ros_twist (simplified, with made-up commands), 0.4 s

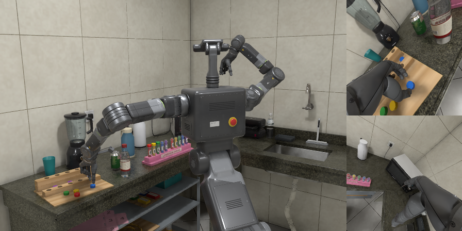R 389 -328 540, 0 0 -100, 100 0 0, 96, tips 15 -12 123, 21 106 124, 4 106 125, -13 107 122, -28 104 102. L 197 581 51, 0 -1 -100, -100 -2 0, 34, tips 15 -22 125, 24 -71 125, 7 -71 126, -10 -41 66, -21 -40 59. Base. Camera -1383 804 681, 90 -39 -19, -40 -92 -1

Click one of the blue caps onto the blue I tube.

right_twist: {linear: {x: 0.000, y: 0.000, z: 0.000}, angular: {x: 0.00, y: 0.00, z: 0.00}}
right_gripper: {position: 0.096}
right_thumb: {thumb_x: 0.000, thumb_y: 0.000, thumb_z: 0.000}
right_index: {index_x: 0.000, index_y: 0.000, index_z: 0.000}
right_middle: {middle_x: 0.000, middle_y: 0.000, middle_z: 0.000}
right_ring: {ring_x: 0.000, ring_y: 0.000, ring_z: 0.000}
right_little: {little_x: 0.000, little_y: 0.000, little_z: 0.000}
left_twist: {linear: {x: 0.001, y: 0.000, z: -0.055}, angular: {x: 0.03, y: 0.00, z: 0.00}}
left_gripper: {position: 0.034}
left_thumb: {thumb_x: 0.000, thumb_y: 0.000, thumb_z: 0.000}
left_index: {index_x: 0.000, index_y: 0.000, index_z: 0.000}
left_middle: {middle_x: 0.000, middle_y: 0.000, middle_z: 0.000}
left_ring: {ring_x: 0.000, ring_y: 0.000, ring_z: 0.000}
left_little: {little_x: 0.000, little_y: 0.000, little_z: 0.000}
cmd_vel: {linear: {x: 0.000, y: 0.000}, angular: {z: 0.000}}
